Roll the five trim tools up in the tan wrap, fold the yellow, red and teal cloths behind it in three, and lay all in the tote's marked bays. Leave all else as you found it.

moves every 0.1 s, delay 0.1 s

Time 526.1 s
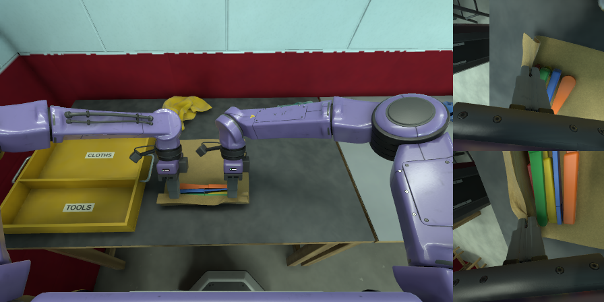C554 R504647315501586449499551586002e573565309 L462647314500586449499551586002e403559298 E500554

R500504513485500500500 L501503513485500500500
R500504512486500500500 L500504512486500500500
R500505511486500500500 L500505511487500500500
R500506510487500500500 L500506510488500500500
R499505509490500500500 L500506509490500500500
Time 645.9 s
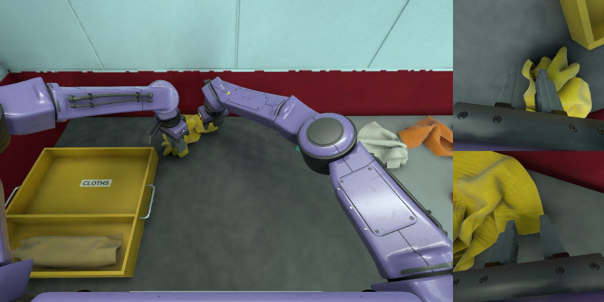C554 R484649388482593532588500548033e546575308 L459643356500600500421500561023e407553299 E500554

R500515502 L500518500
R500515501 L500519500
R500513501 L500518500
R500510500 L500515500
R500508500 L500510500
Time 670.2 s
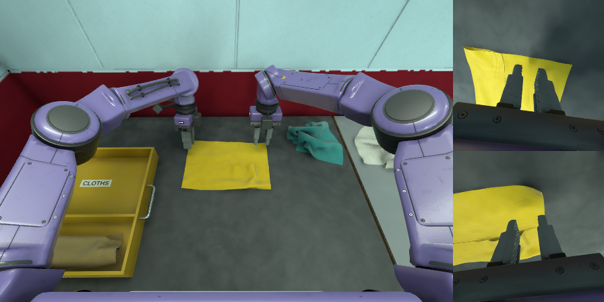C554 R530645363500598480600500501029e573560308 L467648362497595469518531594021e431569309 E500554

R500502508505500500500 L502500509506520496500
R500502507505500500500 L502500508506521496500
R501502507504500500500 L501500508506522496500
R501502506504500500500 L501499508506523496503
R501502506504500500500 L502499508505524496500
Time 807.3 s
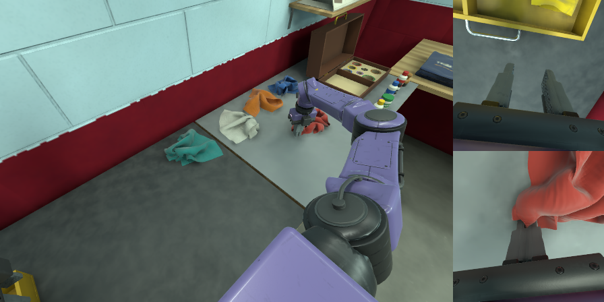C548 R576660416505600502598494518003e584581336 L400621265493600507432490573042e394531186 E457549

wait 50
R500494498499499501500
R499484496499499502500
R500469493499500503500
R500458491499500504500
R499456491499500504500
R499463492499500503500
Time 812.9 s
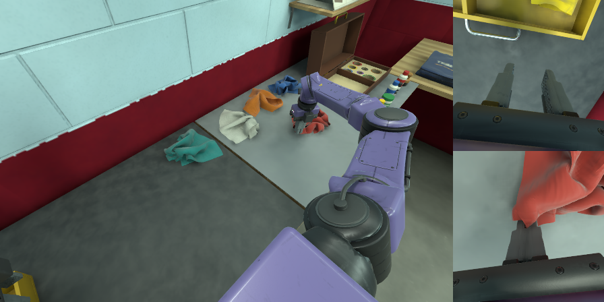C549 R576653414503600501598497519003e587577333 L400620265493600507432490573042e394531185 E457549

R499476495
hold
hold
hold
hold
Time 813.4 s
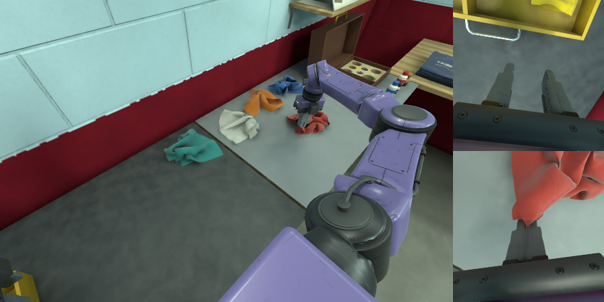C549 R576643412500600500598500519003e590575330 L400620265493600507432490573042e394531185 E457549

hold
R500494499501500500500
R501487497502499500500
R502474495504498500500
R502462493506498499500
R502451491508497499500
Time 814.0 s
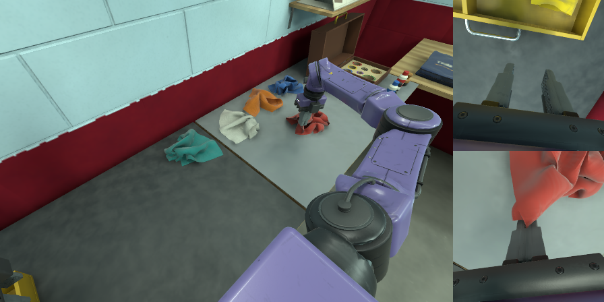C549 R576640411500600502598499520003e592573329 L400620265493600507432490573042e394531185 E457549

R502443489509496499500e520479475
R502437487509496499500e520480473
R501435486509495499500e517480475
R499436486508495500500
R498439485507495501500
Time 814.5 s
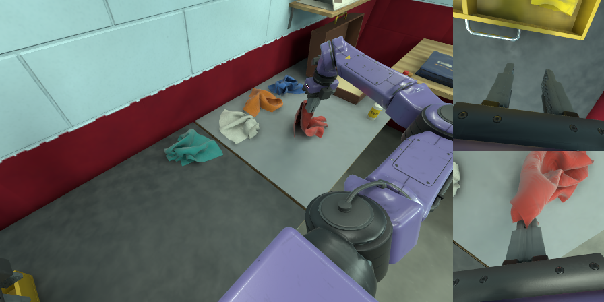C548 R577619408501599513597496524003e600566320 L400620265493600507432490573042e394531185 E457549

R495444484506494502500
R491448481504494503500
R485450477503493504500
R479450472502493506500
R473451467502492507500e507491484
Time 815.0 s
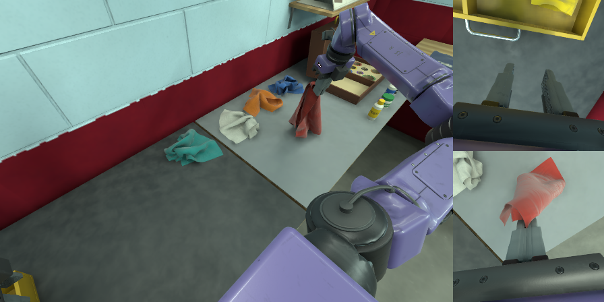C548 R575596401497598521595496531003e604562312 L400620265493600507432490573042e394531185 E457549

R469452463501491508500e506491485
R465455461500491508500e505492487
R462459460499491509500
R461465461498491508500
R460471463497491508500
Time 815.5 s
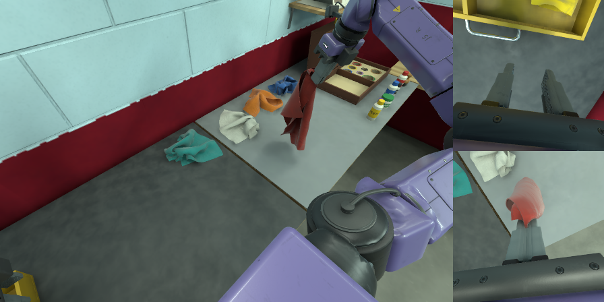C548 R563578387485596522591504542003e606559307 L400621265493600507432490573042e394531186 E457549

R460477465496491507500
R459481467496492507500
R457484469495492507500
R456486469494492507500e491514522
R454487470494492507500e487517528
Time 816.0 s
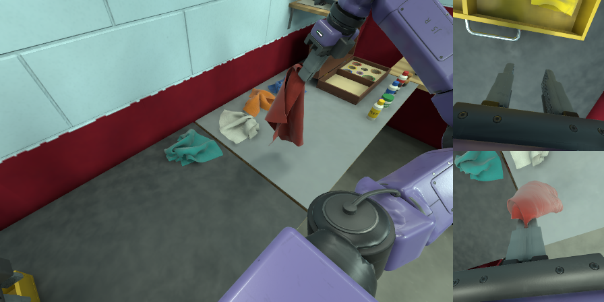C548 R548569374474595516585514551003e606560308 L400621265493600507432490573042e394531185 E457549

R453488471494492507500e483520533
R451489472494492507500e479519536
R450489472493493507500e476516536
R449490472493493506500e475511533
R448491472493493506500
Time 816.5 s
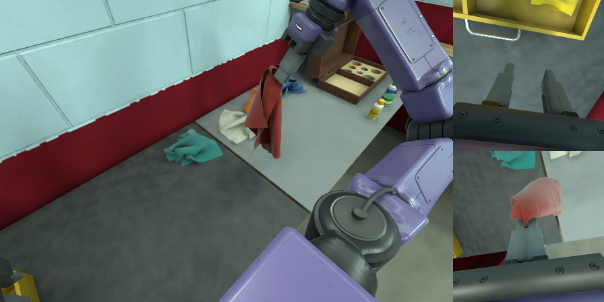C548 R530564362465593505577526558003e600567320 L400620265493600507432490573042e394531185 E457549

R448492472493493507500
R448493473493494507500
R449495473494495507500e479498518
R450496473494496507500e480496516
R449497473494496508500e481495514
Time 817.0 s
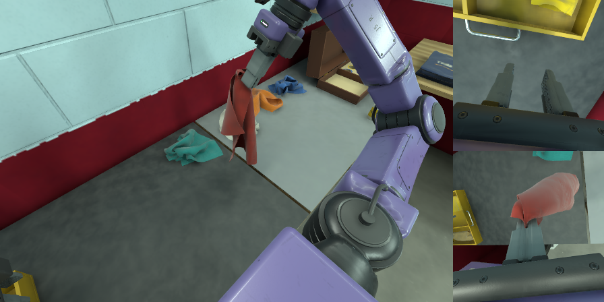C548 R509561352457590494570537561003e590568331 L400620265493600507432490573042e394531185 E457549

R448498472494497508500e481495514
R444499471494497509500
R441499470494497509500
R438500469494497510500
R437499468494497510500
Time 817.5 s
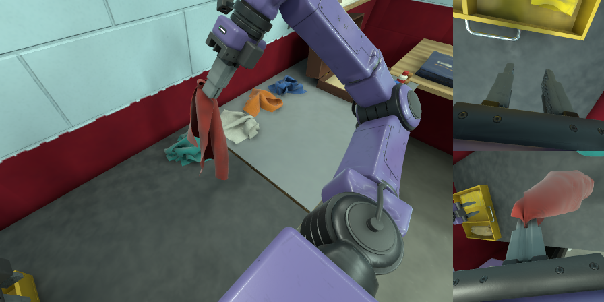C548 R489561341449585485563549561003e581567337 L400621265493600507432490573042e394531185 E457549

R436500468494497510500
R437500468494498510500
R438500469494498510500
R441500471494498510500e457506515
R444500473495498509500e458507513
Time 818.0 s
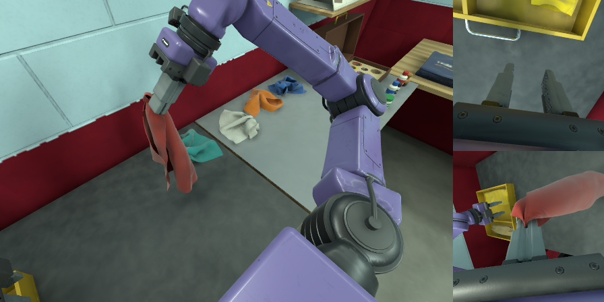C548 R465561328440577477554560559003e567566344 L400621265493600507432490573042e394531185 E457549

R449500476495499509500
R456500480496499508500
R463499483496499507500
R472499488
R480499491498500504500
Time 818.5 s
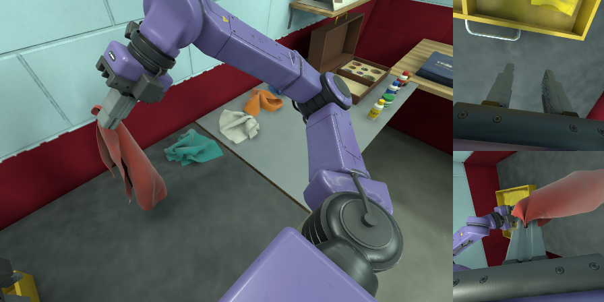C548 R446561319434569470546569556003e552567348 L400621265493600507432490573042e394531185 E457549

hold
hold
R498500500500500501500
R500500500
hold
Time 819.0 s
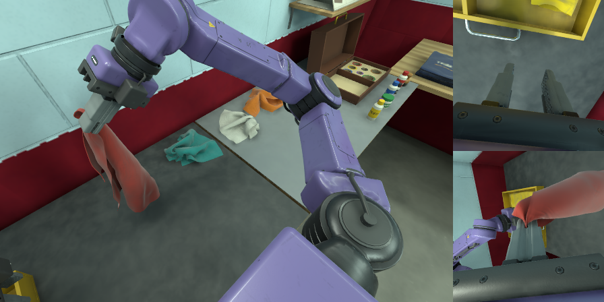C548 R440560316431566469544571555003e548568348 L400621265493600507432490573042e394531185 E457549

hold
R500500500
hold
hold
hold
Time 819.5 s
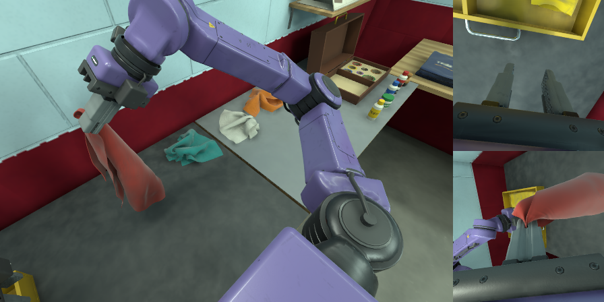C548 R440561316431566469544571555003e548568348 L400621265493600507432490573042e394531185 E457549

E512501
E538502
E572505
E602507
E618509
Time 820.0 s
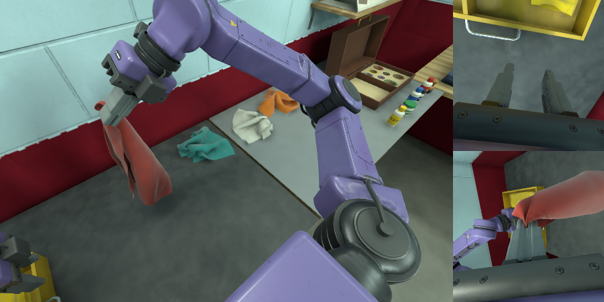C549 R451560323428566478550571549003e562568342 L404620277494600508441490580042e389531199 E464549

E616509
E595507
E561504
hold
hold
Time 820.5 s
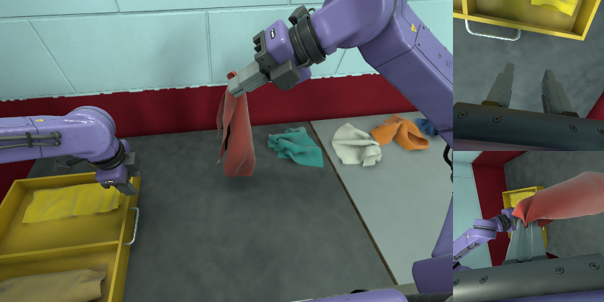C551 R505560336427566518568571517003e611567295 L442620320499600510491490599042e389530261 E495551

hold
hold
hold
hold
hold
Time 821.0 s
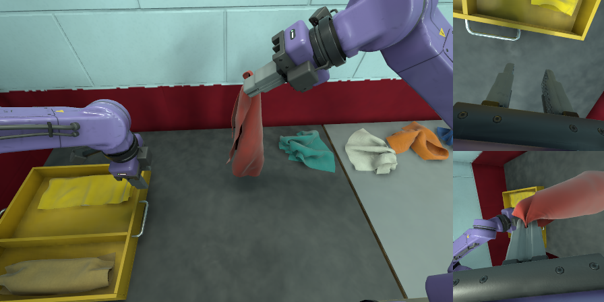C551 R510560336428566521569571514003e613567291 L445620322499600510495490599042e390530265 E497552

hold
hold
hold
hold
hold
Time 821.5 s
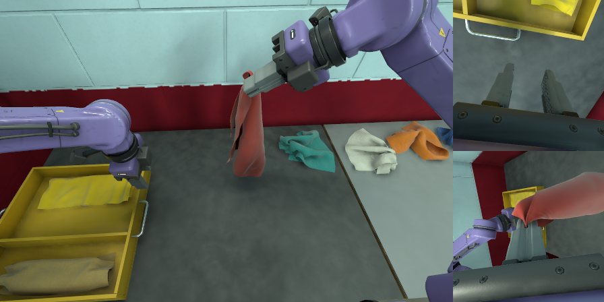C551 R510560336428566521569571514003e613567291 L445620322499600510495490599042e390530265 E497552

hold
hold
L501499500501501500500
R500500501 L501499500501503500500
R500500502 L503498501502505500500
R499499503 L504498502502508500503
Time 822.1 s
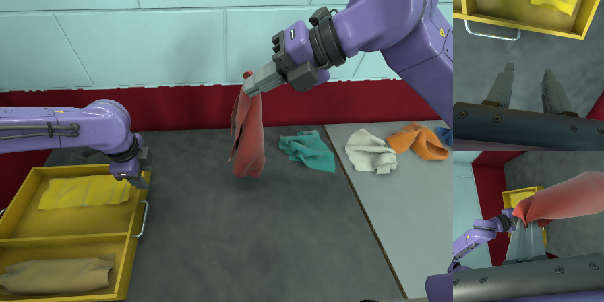C551 R510560336428566521569571514003e613567291 L446620322499599510496490599042e390530265 E497552

R499499504 L506497503503510501500
R499499505 L507496503504513501500
R499499507 L509495503506516501500
R498499507 L510495504506518501500
R498499508 L511495504507520502500
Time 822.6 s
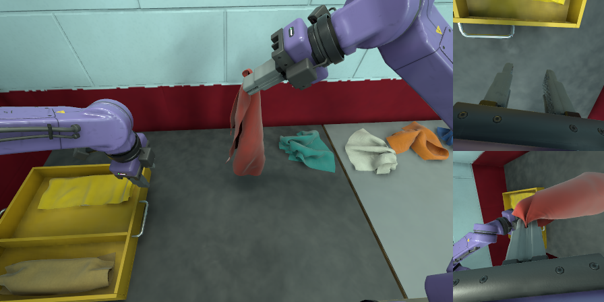C551 R510559338428566521569571514003e612567292 L448618323500599515510485598045e390530265 E497552

R497499509 L512494505507521502500
R498499510 L513494506508523502500e496506501
R498499510 L514494506509524503503e496507502
R498499511 L515494506509524503500
R497499511 L515494506509524503500
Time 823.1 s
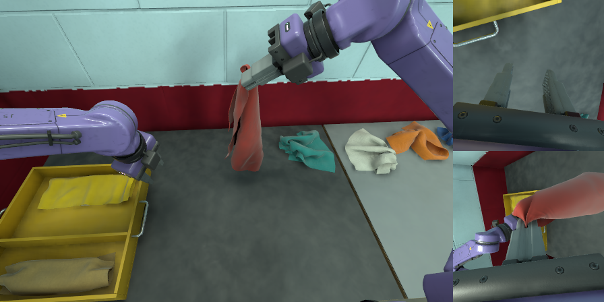C551 R509559341428566521569571514003e610566293 L452616326503597524538477590045e389532265 E497552

R498499511 L515494506509524503500
R498499511 L516494506510524503500
R498499511 L515494506510524504500
R497499511 L515494506510523504500
R497499511 L515495506510522504500
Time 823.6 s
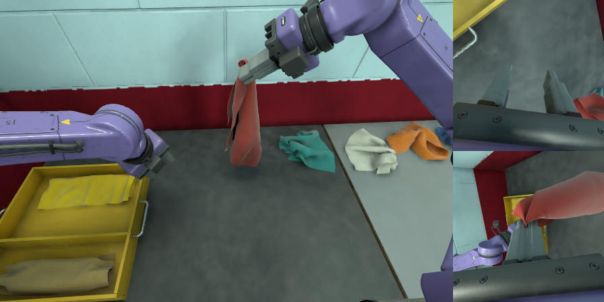C551 R508559345428566521569571514003e608566295 L458614328508594534565469569048e388533266 E497552

R498499511 L514496506510520504503e499505504
R498499511 L514497506510518504500e500505505
R498499510 L513497506510517505500e501504505
R498499510 L512498506510515505500
R498499510 L512498506511514506500
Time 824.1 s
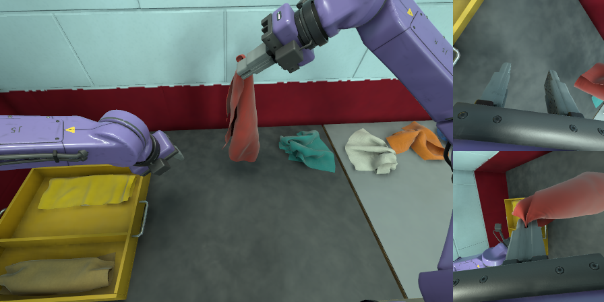C551 R507559350428566520569571514003e606565297 L464612330513589544583466545051e388535268 E497552

R498499510 L512499507513514506500
R498498511 L513500507514514507503
R498498511 L513501508516515507500
R497498512 L514501509518515507500
R497499512 L514501509519515508500
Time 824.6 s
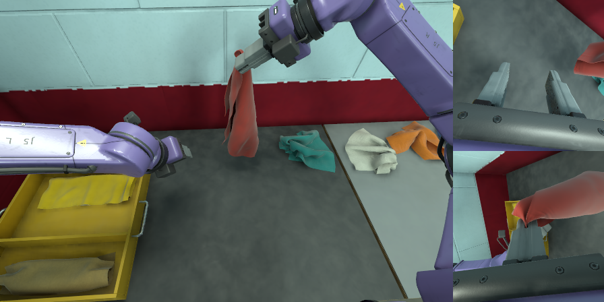C551 R506558354428566521569571514003e603564299 L469612333514582556592469522054e390534271 E497552

R497499512 L514501509520514508500e506507514
R497499512 L514501509520514508500
R497499512 L514501509521514508503
R497499512 L514501509521514508500
R498499512 L514501508521513507500
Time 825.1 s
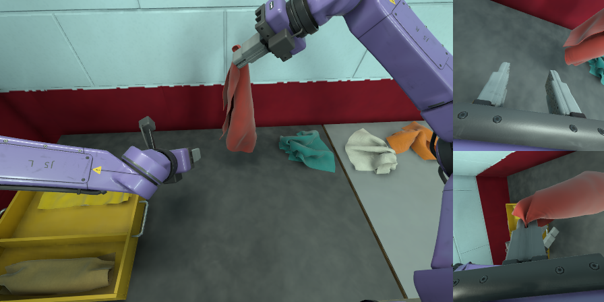C551 R505558358428566520569571514003e600564301 L474613337518567572597477497057e393537276 E497552

R498499511 L513501508520512507500
R498499510 L513501507519511506500
R498498510 L512501506517510506500
R498498509 L511501505515509505503
R498499508 L509500505513508505500
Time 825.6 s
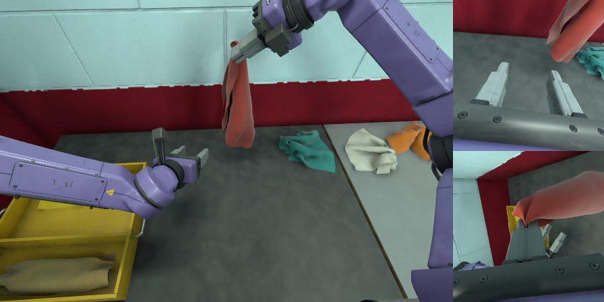C551 R504557363428566520569571514003e598563302 L479613340525549584597490476057e395541282 E497552

R498499506 L507500504511507504500
L505500503509505503500
R500500503
R500500501 L502500501504502501500
hold
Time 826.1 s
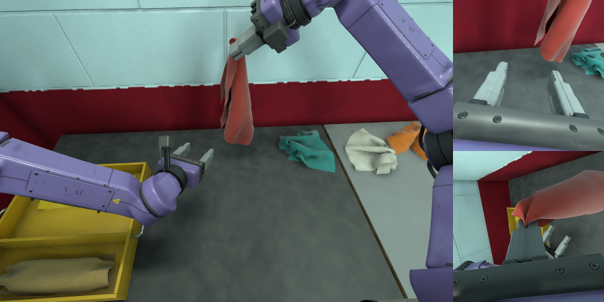C551 R503557365428566521569571514003e596562303 L482613342530538588595499467060e397544285 E497552

hold
L500500500500500500500
hold
hold
hold
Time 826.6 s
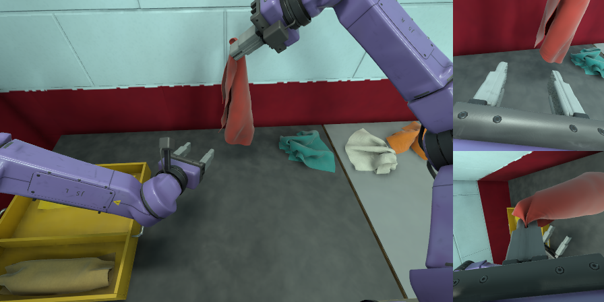C551 R503557365428566521569571514003e596562303 L482613342531536588594500467060e397545285 E497552

hold
hold
hold
hold
hold
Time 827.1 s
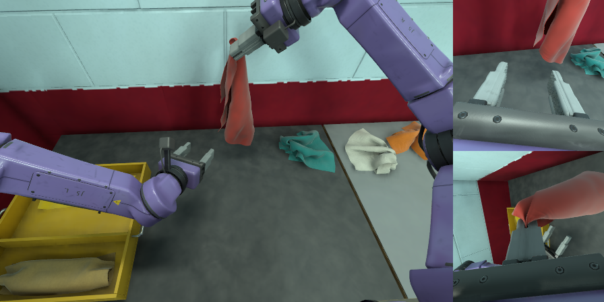C551 R503557365428566521569571514003e596562303 L482613342531536588594500467060e397545285 E497552

hold
hold
hold
hold
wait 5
L505502507501499504491e510502508
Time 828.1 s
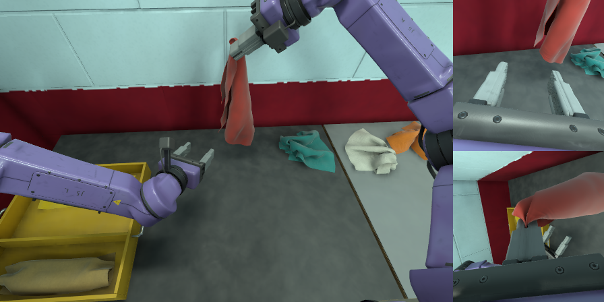C551 R503557365428566521569571514003e596562303 L482613342531536588594500467060e397545285 E497552

L511504515502497508482
L519506527504495514500
L524508534505494519490
L525507534505494519500
L522506528504495516500
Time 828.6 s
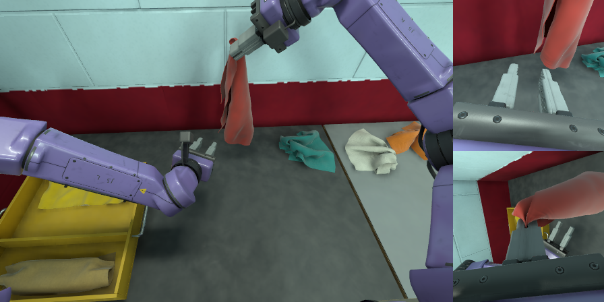C551 R503557365428566521569571514003e596562303 L487615350521537591595516472032e407544291 E497552

L515504517502496511500
hold
L502500503
hold
hold
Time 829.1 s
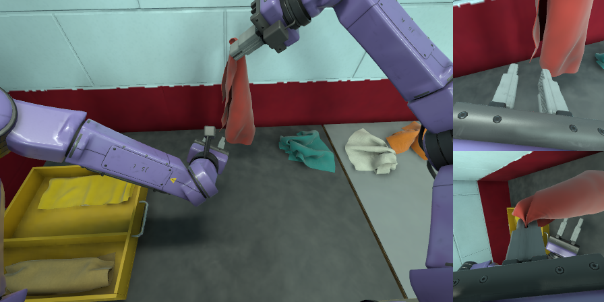C551 R503557365428566521569571514003e596562303 L492617356513537592593528476032e420544297 E497552

hold
hold
hold
hold
hold
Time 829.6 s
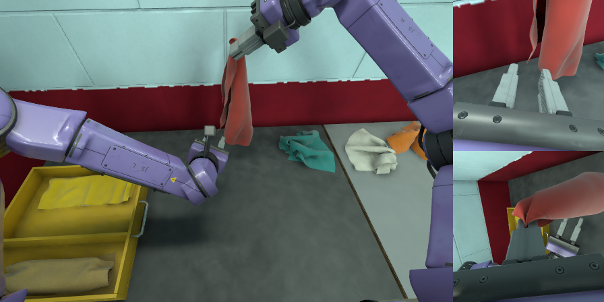C551 R503557365428566521569571514003e596562303 L492617356513537592593528476032e420544297 E497552

hold
hold
hold
hold
hold
